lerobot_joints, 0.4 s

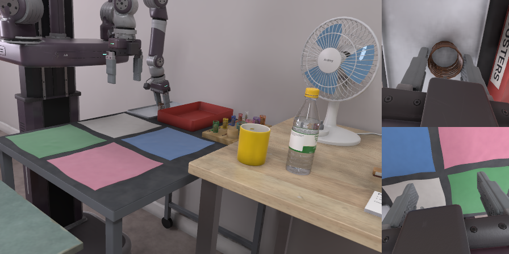R joints -31 24 12 117 0 27 31, 350 -12 245, 0 0 -100, 0 -100 0, 94. L joints 84 17 85 83 0 -21 0, 89 455 39, 3 27 -96, 99 -10 0, 52. Torso joints 819. Base. Camera 1158 -701 421, -58 76 -30, 78 62 7
{"right_j1.pos": -31.2, "right_j2.pos": 24.1, "right_j3.pos": 12.0, "right_j4.pos": 117.3, "right_j5.pos": 0.0, "right_j6.pos": 26.6, "right_j7.pos": 31.2, "right_grip.pos": 100, "left_j1.pos": 83.7, "left_j2.pos": 17.1, "left_j3.pos": 84.9, "left_j4.pos": 82.9, "left_j5.pos": 0.5, "left_j6.pos": -20.6, "left_j7.pos": 0.0, "left_grip.pos": 56, "t1.pos": 819.1, "forward.pos": 0.0, "left.pos": 0.0, "turn_left.pos": 0.0}

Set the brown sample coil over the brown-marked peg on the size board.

{"right_j1.pos": -31.3, "right_j2.pos": 24.1, "right_j3.pos": 12.0, "right_j4.pos": 117.3, "right_j5.pos": -0.1, "right_j6.pos": 26.7, "right_j7.pos": 31.4, "right_grip.pos": 100, "left_j1.pos": 83.6, "left_j2.pos": 17.5, "left_j3.pos": 84.7, "left_j4.pos": 82.5, "left_j5.pos": 0.6, "left_j6.pos": -20.3, "left_j7.pos": -0.1, "left_grip.pos": 49, "t1.pos": 819.1, "forward.pos": 0.1, "left.pos": -0.1, "turn_left.pos": 0.0}
